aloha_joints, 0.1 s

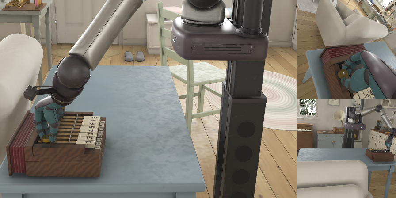R joints -60 71 -18 70 -25 52 120, 509 341 901, 0 -1 -100, 63 -77 1, 14, tips 13 33 124, 24 65 125, 7 59 124, -10 43 56, -22 42 51. Torso joints 834. Base. Camera 296 1425 1431, -5 -93 -36, -100 4 2
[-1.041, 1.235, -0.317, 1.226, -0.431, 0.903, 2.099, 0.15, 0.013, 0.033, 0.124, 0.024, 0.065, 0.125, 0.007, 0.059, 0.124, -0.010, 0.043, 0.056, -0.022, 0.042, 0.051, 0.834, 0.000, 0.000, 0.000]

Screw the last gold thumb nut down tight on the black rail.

[-1.029, 1.257, -0.314, 1.164, -0.389, 0.982, 2.139, 0.00, 0.026, 0.070, 0.104, 0.020, 0.040, 0.115, 0.006, 0.046, 0.118, -0.010, 0.043, 0.055, -0.021, 0.041, 0.052, 0.834, 0.000, 0.000, 0.000]
